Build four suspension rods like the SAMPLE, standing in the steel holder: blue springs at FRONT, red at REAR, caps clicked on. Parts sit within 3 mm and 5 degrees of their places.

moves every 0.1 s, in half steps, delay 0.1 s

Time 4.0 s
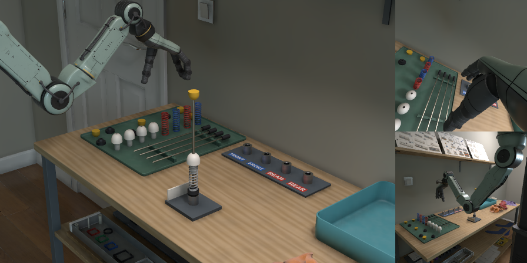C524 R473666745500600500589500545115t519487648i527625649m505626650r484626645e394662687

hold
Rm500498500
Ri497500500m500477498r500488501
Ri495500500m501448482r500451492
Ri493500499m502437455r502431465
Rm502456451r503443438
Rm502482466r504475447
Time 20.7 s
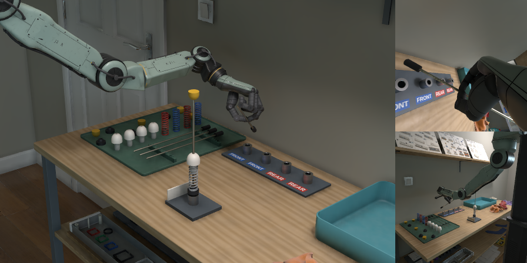C524 R543694715517584448596475491000t522547628i525563630m508554575r486552567e433646694

R542468472474478495500
R541470470474478495500
R541472470473476494500
R542472472473476494500
R541470470473478497500
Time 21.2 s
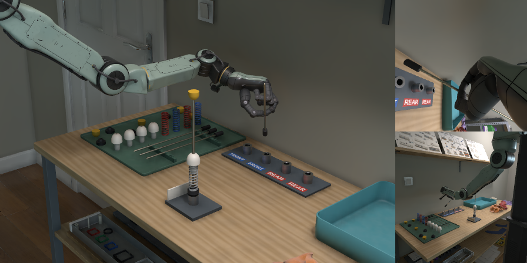C524 R556685707534567434594472520000t522547628i525563630m508554575r486552567e435647690

R541470470473478497500
R541472470474476495500
R541472467474476495500
R541470470474476495500
R541470470474476495500
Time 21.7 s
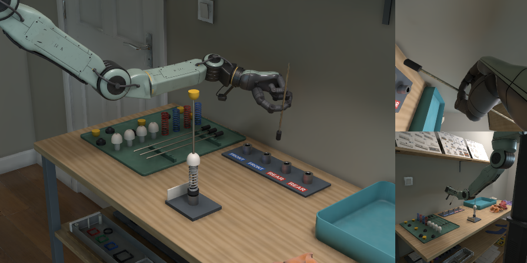C524 R569676698551547428586477546000t522547628i525563630m508554575r486552567e437649683

R541470467474476495500
R541472467473476497500
R542472468472478496500
R542470468474478495500
R539472470476478496500
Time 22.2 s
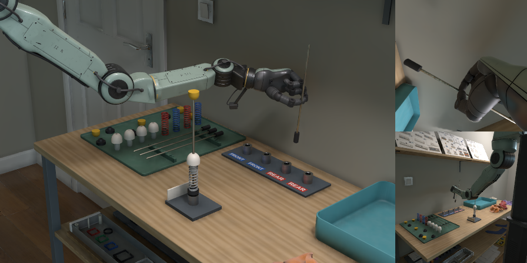C524 R581667690568526432572490568000t522547628i525563630m508554575r486552567e440649676

R533476471479480496500
R523484479485486497500
R515490488491492499500
R507494497
R500498500500498500500
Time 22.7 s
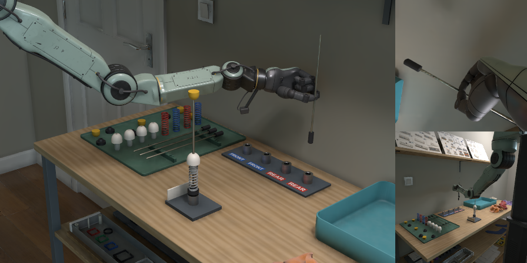C524 R589662685577515438562499578000t522547628i525563630m508554575r486552567e444647670

hold
hold
hold
R500508500e500508500
R500524500e500524500
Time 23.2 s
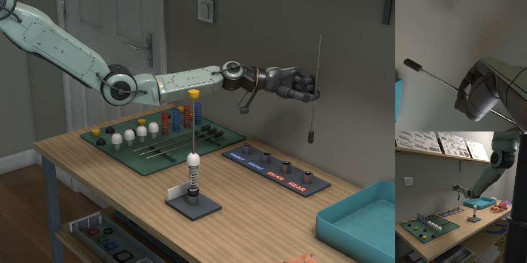C524 R589662685578515439562499579000t522547628i525563630m508554575r486552567e444648670

R500540500e500536500
R500550500e500540500
R500546500e502540501
R500540500e500540500
R500538500e502540501
